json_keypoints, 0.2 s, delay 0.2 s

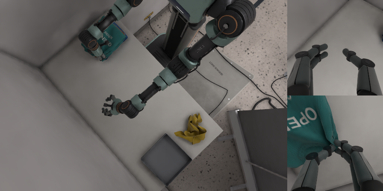R 446 -178 100, -4 12 -99, 23 97 11, 0, tips 0 -6 145, 12 4 146, -12 4 146. L 622 80 154, 37 -52 -77, -81 -58 0, 38, tips 0 28 146, 12 -27 146, -12 -27 147. Base. Camera 512 272 1322, -7 -7 -99, -74 67 0
{"right": {"points": [450.9, -192.1, 218.8, 443.8, -187.5, 98.7, 448.4, -168.2, 100.8], "thumb": [0.0, -6.0, 144.9], "index": [11.5, 4.2, 146.4], "middle": [-11.5, 4.3, 146.2]}, "left": {"points": [577.5, 143.1, 246.2, 598.8, 63.5, 154.3, 645.7, 97.2, 154.1], "thumb": [0.0, 28.2, 145.8], "index": [11.5, -26.8, 146.4], "middle": [-11.5, -26.5, 146.6]}, "base": [0.0, 0.0, 0.000]}

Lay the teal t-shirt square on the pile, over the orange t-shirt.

{"right": {"points": [443.6, -193.8, 213.6, 435.3, -191.2, 93.5, 440.9, -172.1, 95.2], "thumb": [0.0, 21.4, 127.2], "index": [11.5, -18.0, 133.8], "middle": [-11.5, -17.9, 134.1]}, "left": {"points": [577.4, 143.1, 246.3, 598.5, 63.4, 154.3, 645.8, 97.4, 154.2], "thumb": [0.0, 28.5, 145.9], "index": [11.5, -27.1, 146.5], "middle": [-11.5, -26.8, 146.7]}, "base": [-0.2, -0.1, 0.000]}
